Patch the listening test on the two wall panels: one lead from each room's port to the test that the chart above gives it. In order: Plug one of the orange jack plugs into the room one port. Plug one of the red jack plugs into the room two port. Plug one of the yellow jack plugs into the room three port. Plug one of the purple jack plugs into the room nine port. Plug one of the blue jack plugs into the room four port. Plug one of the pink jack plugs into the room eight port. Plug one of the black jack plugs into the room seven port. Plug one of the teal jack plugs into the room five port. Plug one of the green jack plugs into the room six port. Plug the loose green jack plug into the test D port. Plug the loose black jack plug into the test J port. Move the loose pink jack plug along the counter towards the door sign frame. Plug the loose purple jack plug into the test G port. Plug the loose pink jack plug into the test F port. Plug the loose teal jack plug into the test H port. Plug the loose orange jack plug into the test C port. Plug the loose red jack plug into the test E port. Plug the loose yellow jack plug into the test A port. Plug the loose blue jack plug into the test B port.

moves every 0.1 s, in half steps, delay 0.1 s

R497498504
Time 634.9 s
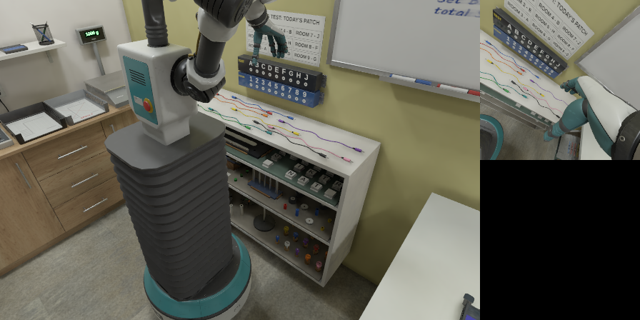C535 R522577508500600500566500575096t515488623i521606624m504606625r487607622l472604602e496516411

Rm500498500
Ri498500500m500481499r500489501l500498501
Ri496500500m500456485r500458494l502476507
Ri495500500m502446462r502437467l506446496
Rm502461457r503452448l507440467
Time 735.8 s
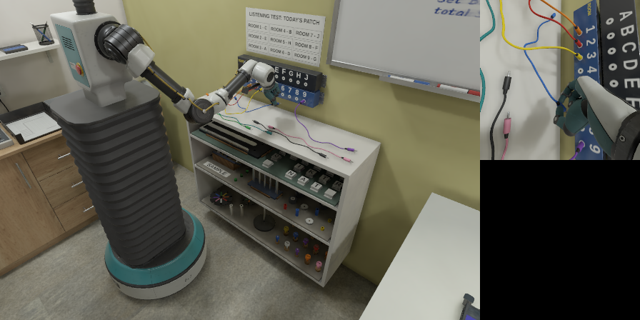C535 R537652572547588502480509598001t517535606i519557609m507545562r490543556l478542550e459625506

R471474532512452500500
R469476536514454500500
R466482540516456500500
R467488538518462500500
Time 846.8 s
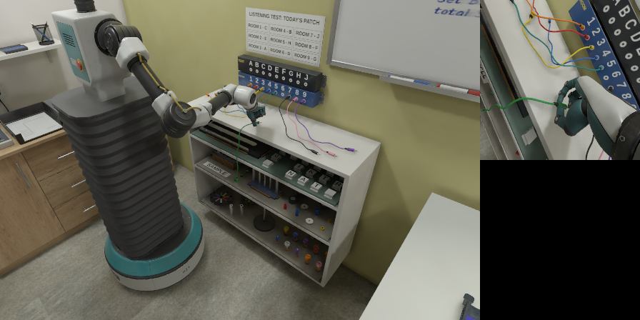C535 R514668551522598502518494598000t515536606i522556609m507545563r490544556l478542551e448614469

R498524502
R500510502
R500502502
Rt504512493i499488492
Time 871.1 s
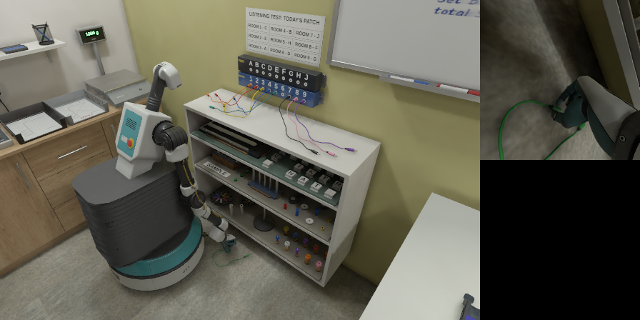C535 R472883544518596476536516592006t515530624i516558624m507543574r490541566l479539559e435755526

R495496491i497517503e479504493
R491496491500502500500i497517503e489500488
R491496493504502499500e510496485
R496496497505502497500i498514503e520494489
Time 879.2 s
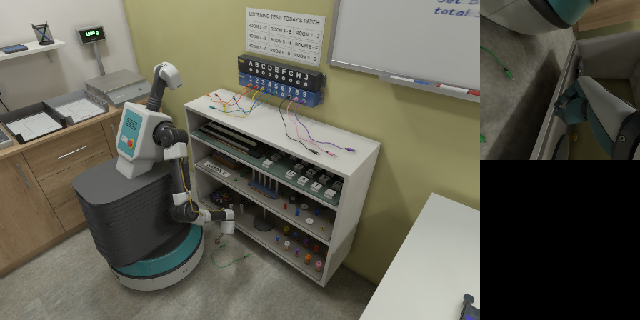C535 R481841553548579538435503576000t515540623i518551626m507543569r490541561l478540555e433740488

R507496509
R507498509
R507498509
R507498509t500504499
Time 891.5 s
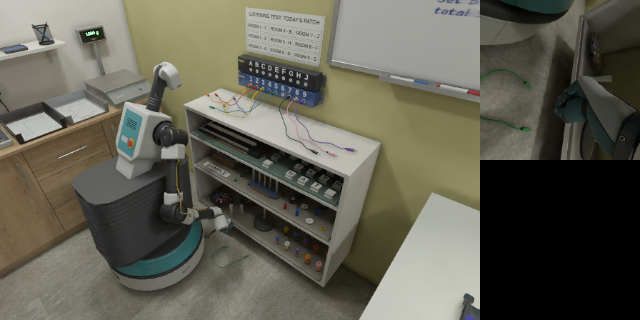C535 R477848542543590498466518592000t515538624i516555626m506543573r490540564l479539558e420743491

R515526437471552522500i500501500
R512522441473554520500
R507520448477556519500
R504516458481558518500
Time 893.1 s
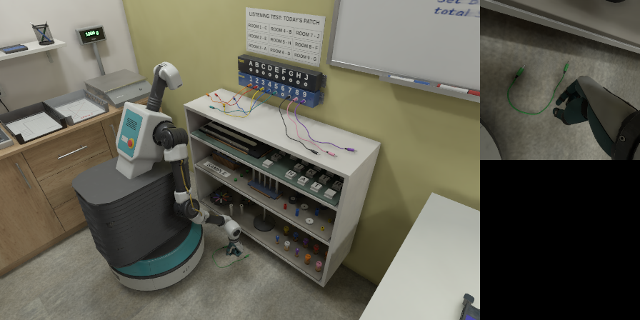C535 R476861521444582484578558524000t515536624i516557625m506543575r490540566l479539560e431750504

R510502516504564503500
R514500514504564503500
R516500512502564500500
R517500508500564500500
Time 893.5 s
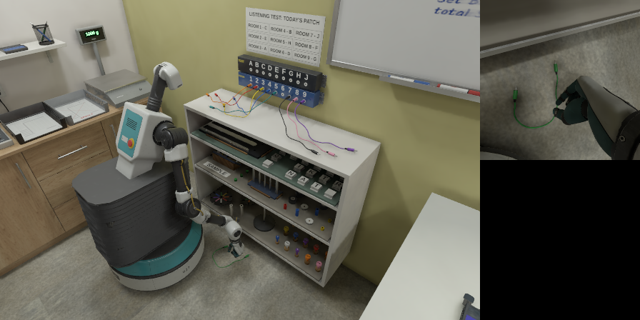C535 R478862525443581513580559486000t515536624i516557625m506543575r490540566l479539560e432750505

R517500506502564500500
R520498505502564500500
R520498503500562500500
R520498501500560498500
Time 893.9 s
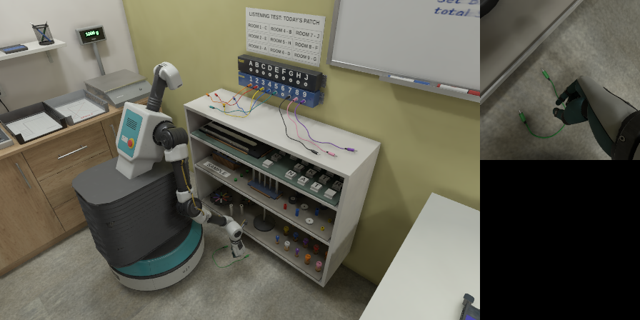C535 R483863527455581539564559451000t515536624i516557625m506543575r490540566l479539560e433750506

R518498498500558498500
R516498498500550498500
R514498498502538498500
R508498497502526498500
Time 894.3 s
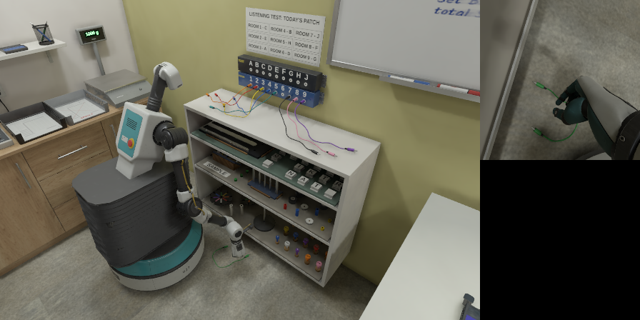C535 R488863528476581553540558429000t515536624i516557625m506543575r490540566l479539560e434751507

R504496499500516500500
hold
R500496500
hold
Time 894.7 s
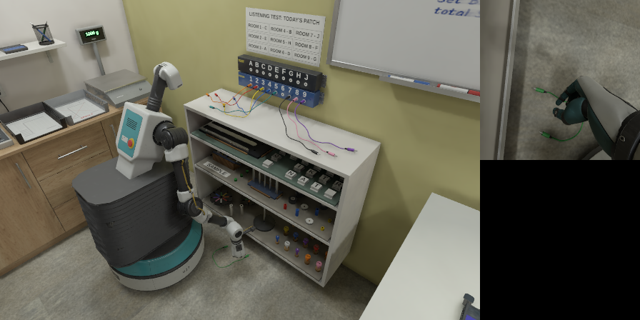C535 R490863528484581557530559425000t515536624i516557625m506543575r490540566l479539560e434751508

hold
B500503500
B502514500
B504529500
B505543500
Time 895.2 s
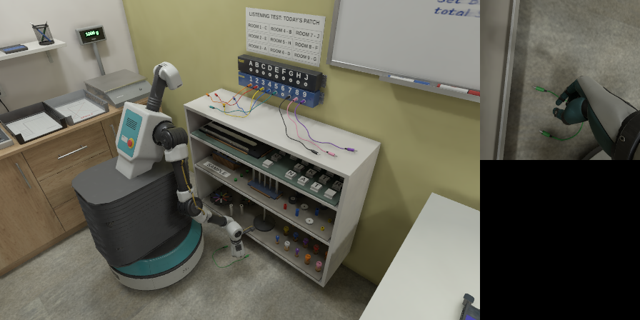C535 R488864529483580557530559425000t515536624i516557625m506543575r490540566l479539560e432751509

B506552500
B506554500
B506550500
B505540501
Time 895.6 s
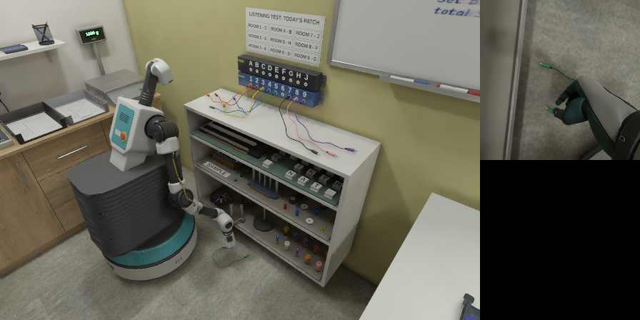C535 R474863545484581557530559425000t515536624i516557625m506543575r490540566l479539560e418751525

B504528501
B502512500
hold
hold
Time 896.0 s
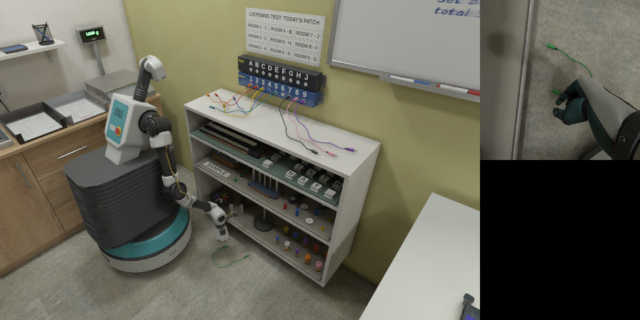C535 R465863555484581556530559425000t515536624i516557625m506543575r490540566l479539560e410751535

hold
hold
hold
hold
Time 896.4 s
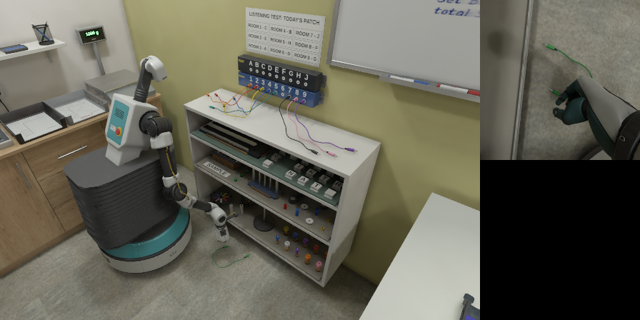C535 R466863555483581557530559425000t515536624i516557625m506543575r490540566l479539560e410751535

hold
Rt500496501i499506502m500500503
Rt500482503i499521503m499502517r500497510l500500502
Rt500466502i500533501m497521540r499505535l501499522
Rt500460498i504536497m496553544r497538553l498520545
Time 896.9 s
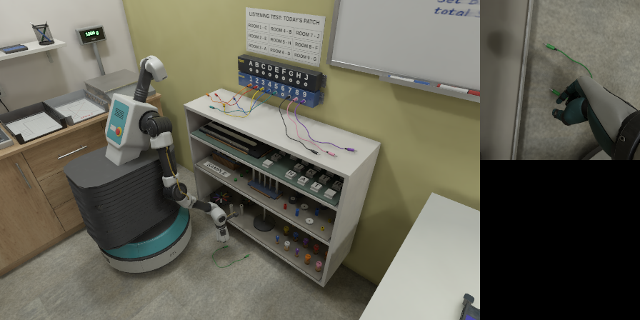C535 R466863555483581557530559425009t515530626i515566628m506543581r490539569l479539560e410751535

Rt501470496i506527496m499552529r498565541l491554541
Rm501537509r499557516l492559519
Rm501518500r500526501l496537499
Rt500498499r500510498l501515494
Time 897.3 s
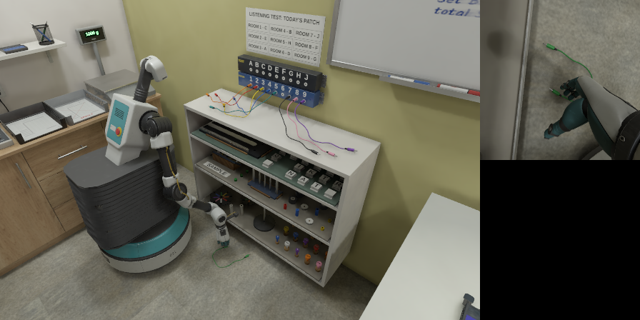C535 R466863555483581557530559425096t515490624i520605624m504598626r488597623l472586609e410751535

R500498500l501508496
R500510502l500506497
R499526506
R499534508
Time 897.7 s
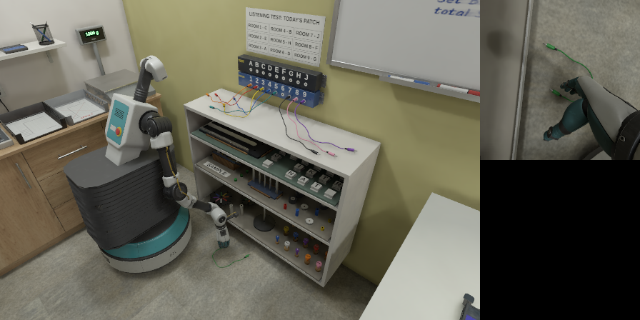C535 R466865555483581557530559425096t515488623i521606624m504606625r487606622l472604603e411751536

R499536508
R499528506
R499516506
R495506509498492500500
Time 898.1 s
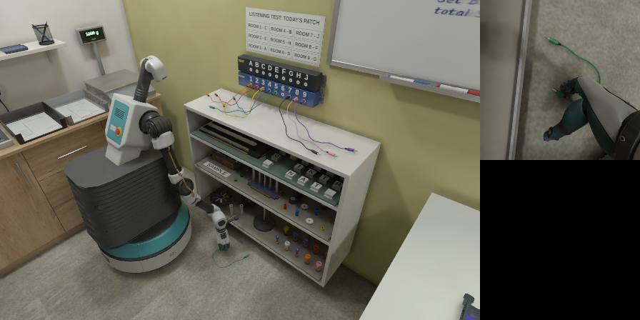C535 R466872556484580557530559425096t515488623i521606624m504607625r487606622l472604602e417753548

R490498515498484498500
R488496513500478498500
R488494511500474500500
R488494511500474500500
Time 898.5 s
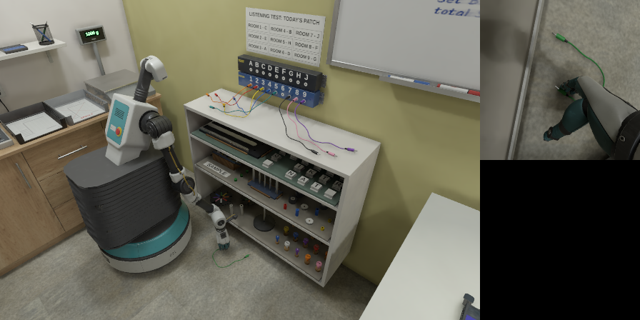C535 R464874558478581555538559428096t515488623i521606624m504607625r487606622l472604602e418753551

R487496508500472500500
R487496508500472500500
R486496510500472500500
R485496508500472500500
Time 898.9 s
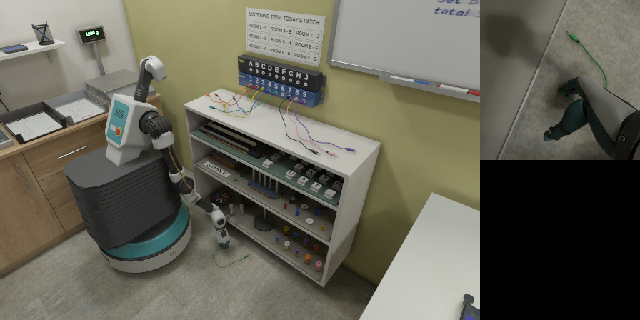C535 R461874560467581549552559438096t515488623i521606624m504607625r487606622l472604602e416754551

R485494508500474500500
R483496506500474500500
R483496506500472498500
R483496506500472498500
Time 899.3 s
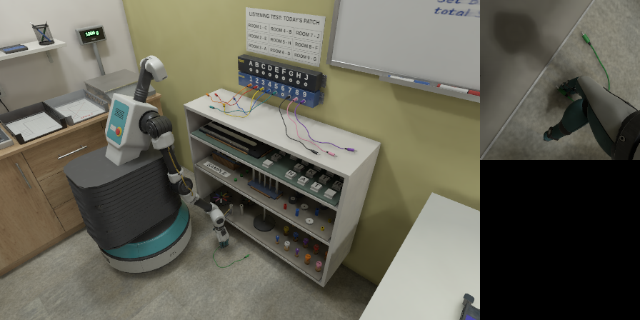C535 R457874562458581541563559450096t515488623i521606624m504607625r487606622l472604602e415754550

R481496503500472500500
R483496504500474500500
R483496504500478500500
R488496502500488500500
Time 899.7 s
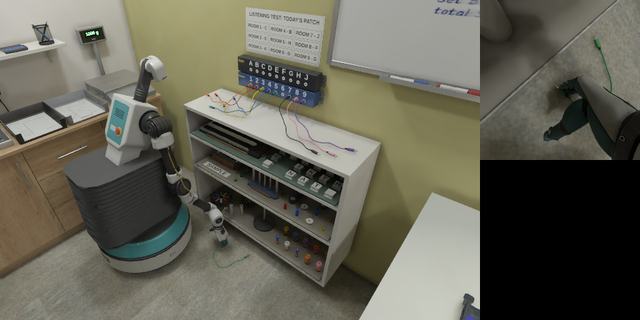C535 R454874562450581531573558464096t515488623i521606624m504607625r487606622l472604602e412754549

hold
hold
hold
hold
hold
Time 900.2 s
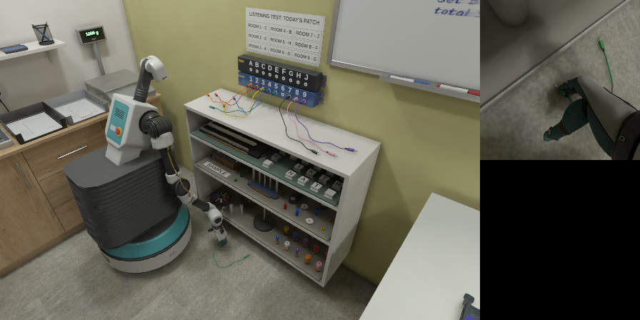C535 R452874562449581528575558468096t515488623i521606624m504607625r487606622l472604602e411754549

hold
hold
hold
hold
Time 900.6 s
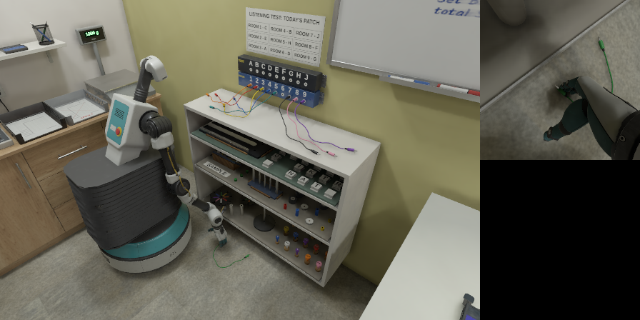C535 R452874562449581528574558468096t515488623i521606624m504607625r487606622l472604602e411754549

hold
hold
hold
hold
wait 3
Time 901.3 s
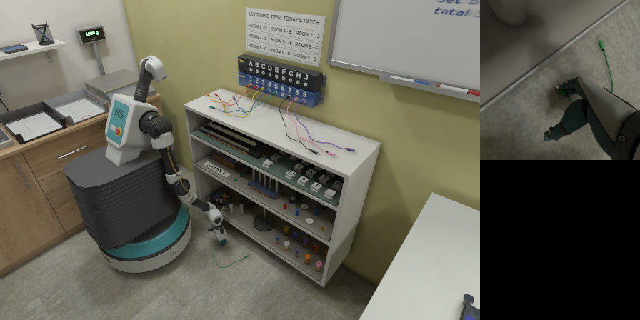C535 R452874562449581528574558468096t515488623i521606624m504607625r487606622l472604602e411754549

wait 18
R492496501500488500500
R484496500500476500500
R480496499498470500500
R478496499498470500500
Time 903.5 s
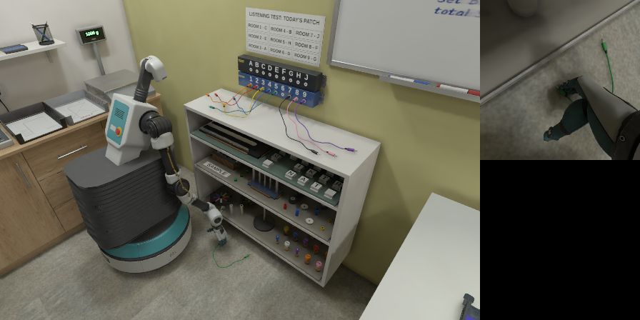C535 R450874562446581524577559475096t515488623i521606624m504607625r487606622l472604602e410754548

R476496499500470500500
R475496494500470500500
R475496494500470500500
R475498494500470500500
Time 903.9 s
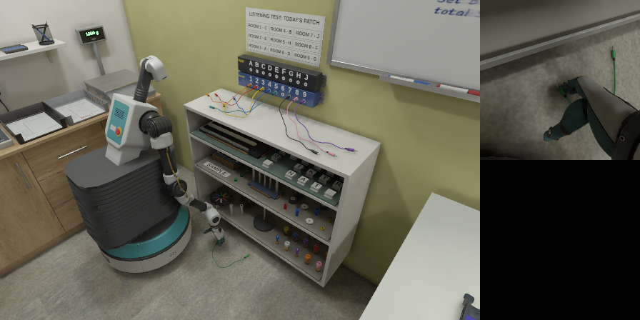C535 R445874561442581510581558492096t515488623i521606624m504607625r487606622l472604602e407755547

R475498492500472500500
R475496492500474500500
R473496488500474500500
R475496489500474500500
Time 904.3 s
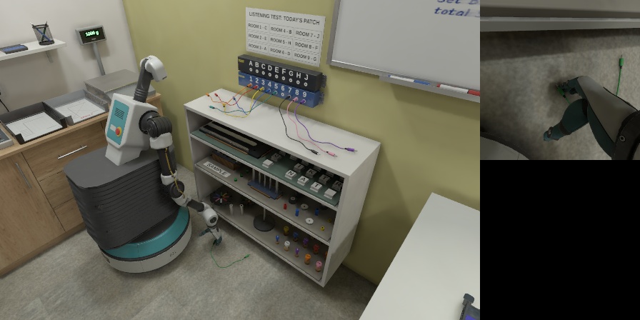C535 R440874559441581498580559510096t515488623i521606624m504607625r487606622l472604602e404755545

R477496489500476500500
R476496487500476500500
R476498485500476500500
R478498487500478500500
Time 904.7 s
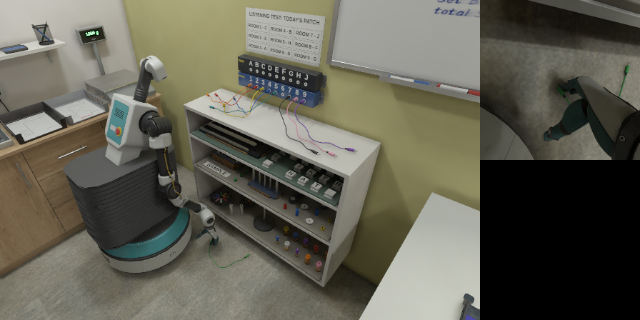C535 R435874556443581486577559525096t515488623i521606624m504607625r487606622l472604602e400754543

R480496487500480500500
R483496490500484500500
R489498492
R496498497500498498500
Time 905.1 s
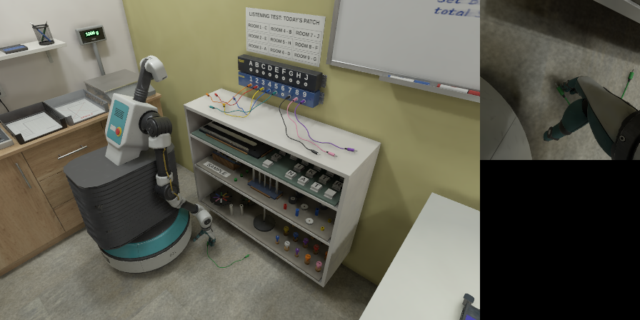C535 R430874552445581478572559536096t515488623i521606624m504607625r487606622l472604602e398754541

hold
R498496500500500500500
hold
hold
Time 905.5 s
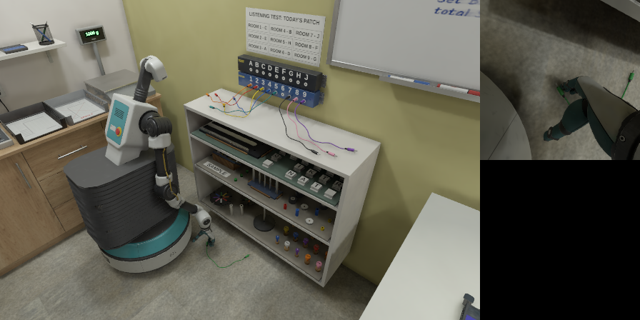C535 R430874552446581477572558537096t515488623i521606624m504607625r487606622l472604602e397754540

hold
hold
hold
hold
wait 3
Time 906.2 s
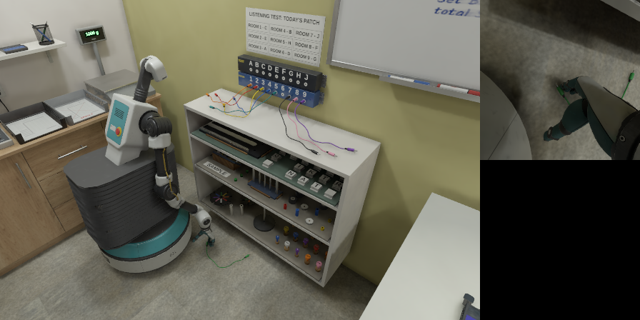C535 R430874552446581477572559537096t515488623i521606624m504607625r487606622l472604602e397754540

hold
hold
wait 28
R489498494500492500500
R478498487500486500500
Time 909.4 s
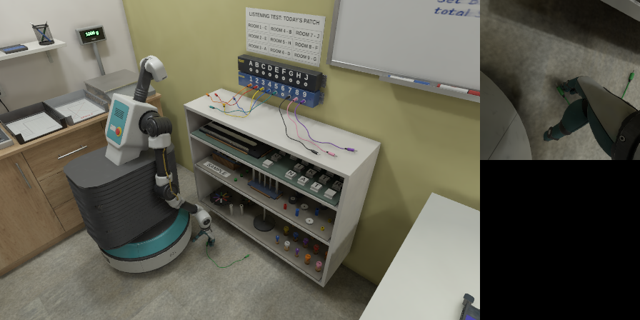C535 R430874552446581477572559537096t515488623i521606624m504607625r487606622l472604602e397754540

R472498482498482500500
R470498480498480500500
R471500478498480502500
R471502476498480502500i500498501
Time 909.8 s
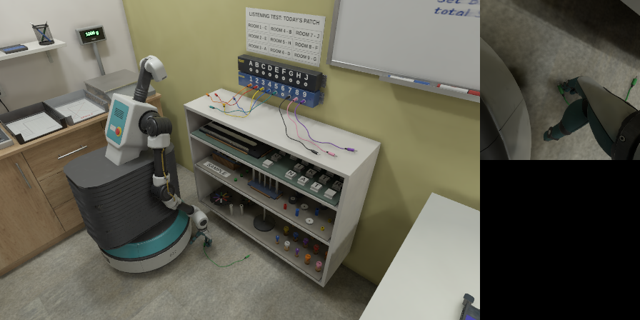C535 R425873549450581470567558547096t515488623i521607624m504607625r487606622l472604602e393753538

R468502471498478502500
R466502467497480504500i500495502
R466504465495482505500i500491503
R476504472495486505500i500491503
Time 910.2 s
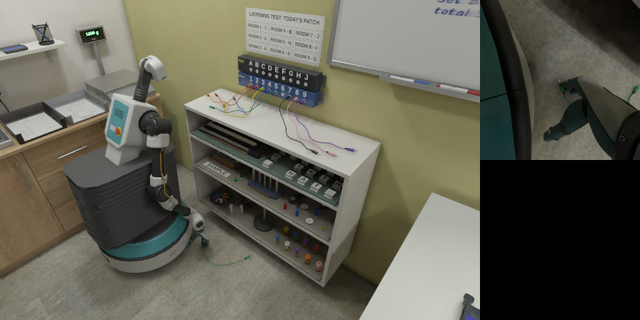C535 R421873544456583464560556557096t515488623i521610623m504607625r487606622l472604602e390751535

R480504481495492505500
R489502490495496503500i500494502
hold
hold
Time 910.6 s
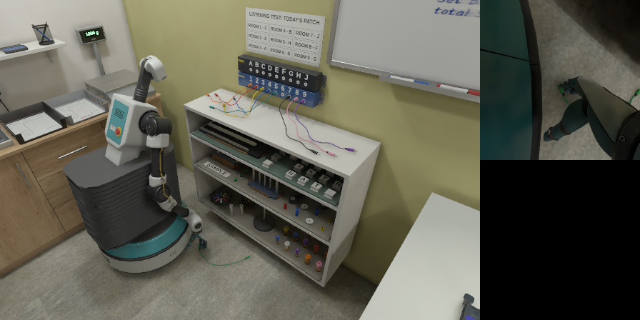C535 R419873542458582461556557560096t515488623i521607624m504607625r487606622l472604602e389751534

hold
hold
hold
hold
Ri500493502
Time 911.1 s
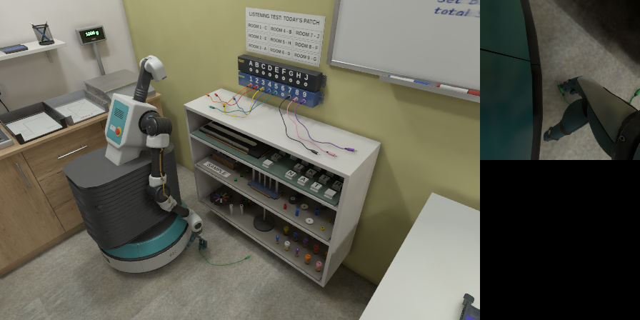C535 R419873542458582461556557560096t515488623i521606624m504607625r487606622l472604602e389751534

hold
hold
hold
Ri500493502
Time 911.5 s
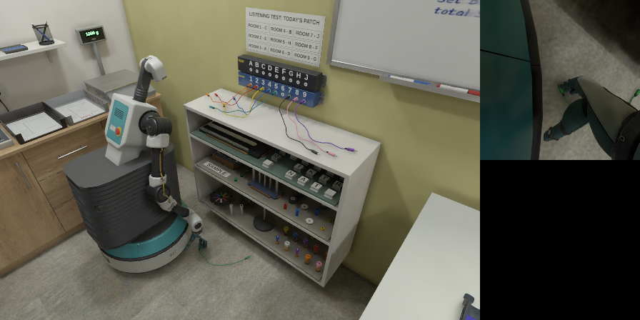C535 R419873542458582461556557560096t515488623i521606624m504607625r487606622l472604602e389751534

Ri500492502
Ri500491502
Ri500494501
Ri500495501
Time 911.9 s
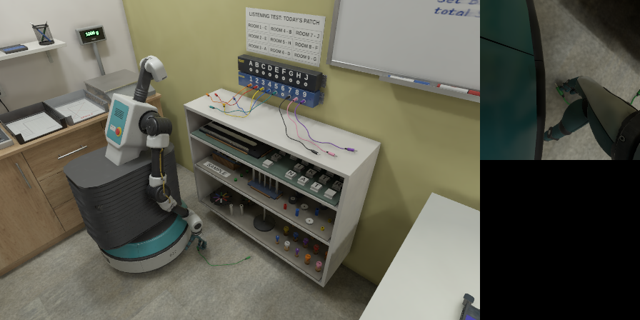C535 R418874541457581461556558560096t515488623i521599626m504607625r487606622l472604602e389751534

R504496503
R511492510i500497501
R516492512i500503500
R517494510i500509498
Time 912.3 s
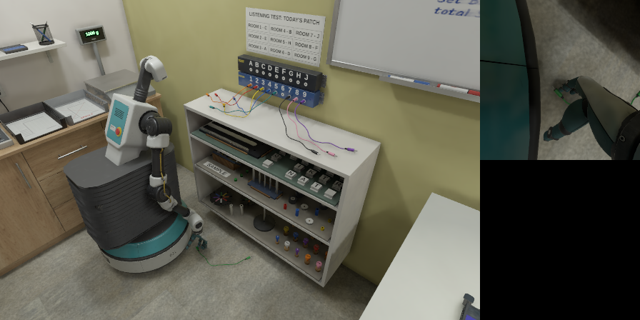C535 R420873542457581460555559559096t515488623i521594627m504607625r487606622l472604602e389751534

R515498506i500510498
R512500504i500507498
R508500503
hold
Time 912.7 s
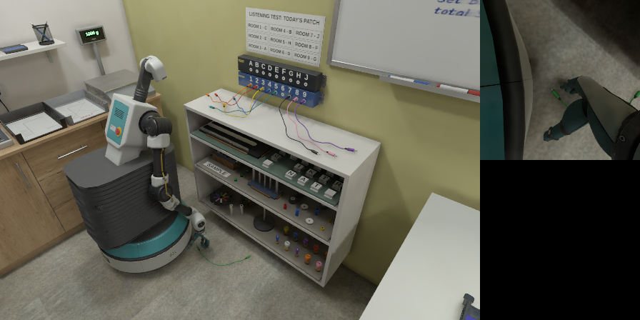C535 R423873544457581460555559559096t515488623i521605624m504607625r487606622l472604602e392752536

hold
hold
hold
hold
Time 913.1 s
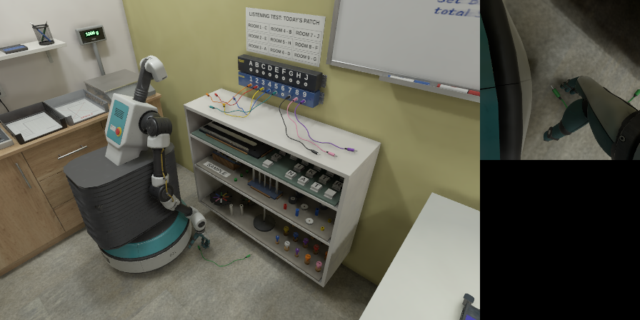C535 R423874544457581460555559559096t515488623i521606624m504607625r487606622l472604602e392752536

R500498498
hold
hold
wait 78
R491496509504504503500
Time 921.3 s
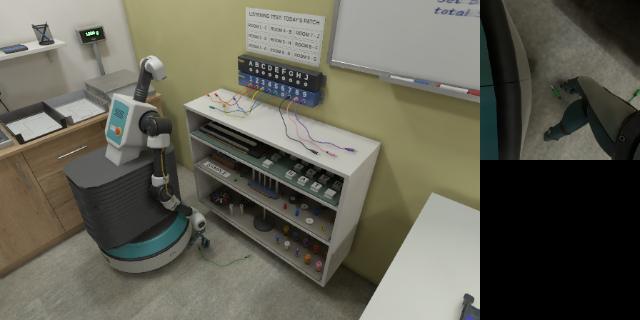C535 R423874544457581460555559559096t515488623i521606624m504607625r487606622l472604602e392752536

R482496514507506507500
R480498511507506507500
R483498506503506505500
R490498503502504502500
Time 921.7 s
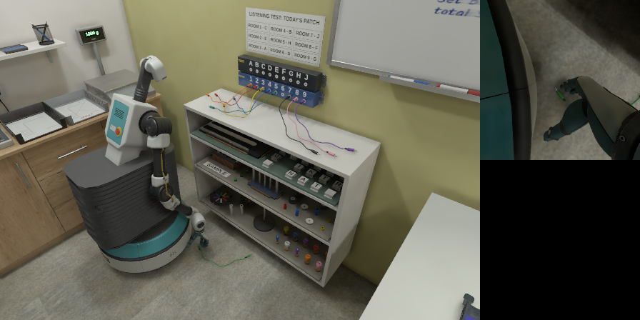C535 R420874546453580464555559559096t515488623i521606624m504607625r487606622l472604602e392752536

R496498501
hold
hold
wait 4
B499500500
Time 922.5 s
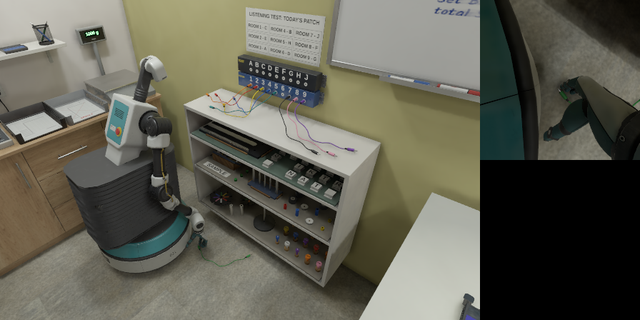C535 R419874546451580466555559559096t515488623i521606624m504607625r487606622l472604602e392752536

B498500500
B496499500
B494499500
B493500500
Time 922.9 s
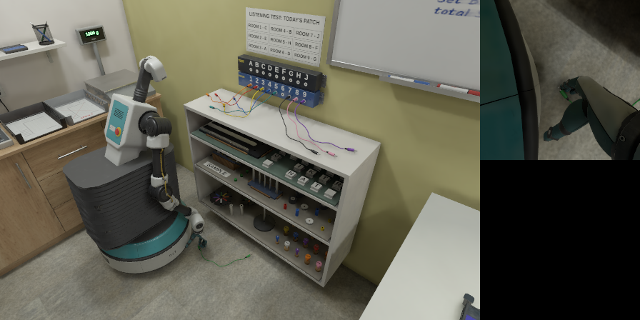C535 R418874545451580466555559559096t515488623i521606624m504607625r487606622l472604602e391752535

B492500500
B492500500
Rm500499500 B491499500
B490499500
